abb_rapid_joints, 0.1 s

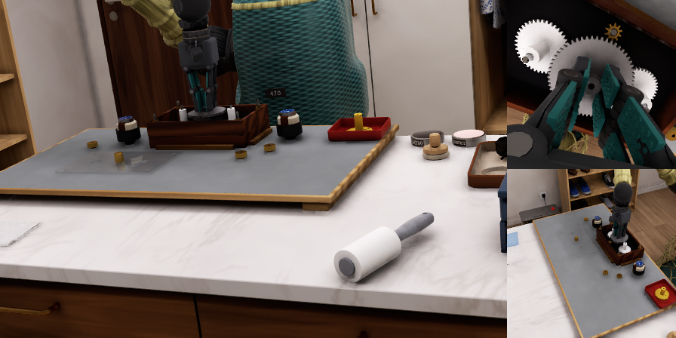R joints 139 24 51 103 -49 -71 56, 690 -42 121, 1 -1 -100, 0 -100 1, 15. Torso joints 450. Camera 2530 615 540, -91 -28 -29, -25 96 -13
MoveAbsJ [138.7,24.1,50.8,103.1,-48.9,-70.7,56.3], vmax, fine, tool0;
g_MoveTo 14.9;
Set_torso [449.6];

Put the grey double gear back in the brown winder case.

MoveAbsJ [138.2,24.0,50.5,103.8,-49.4,-69.8,56.8], vmax, fine, tool0;
g_MoveTo 0.0;
